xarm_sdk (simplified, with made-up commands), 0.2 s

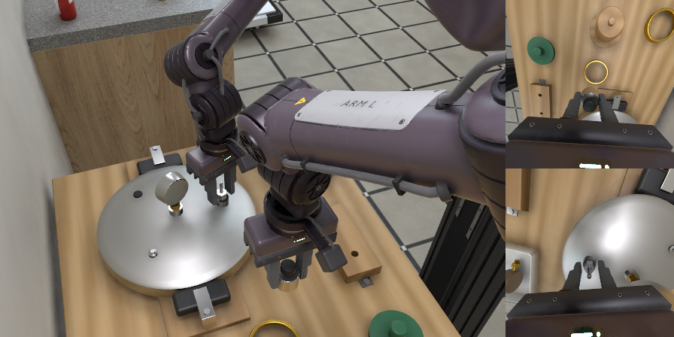R 446 -19 85, 0 -1 -100, 80 60 0, 31. L 358 235 182, 0 0 -100, 96 29 0, 33. Base. Camera 437 628 779, -6 -71 -70, -100 8 0
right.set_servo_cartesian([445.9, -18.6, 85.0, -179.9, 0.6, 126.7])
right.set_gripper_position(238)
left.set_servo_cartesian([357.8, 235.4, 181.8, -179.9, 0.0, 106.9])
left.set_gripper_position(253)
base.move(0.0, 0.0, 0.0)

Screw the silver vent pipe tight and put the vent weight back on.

right.set_servo_cartesian([445.8, -18.4, 85.1, -179.8, 0.5, 153.7])
left.set_servo_cartesian([357.7, 235.3, 182.5, -179.9, 0.0, 106.9])
left.set_gripper_position(0)
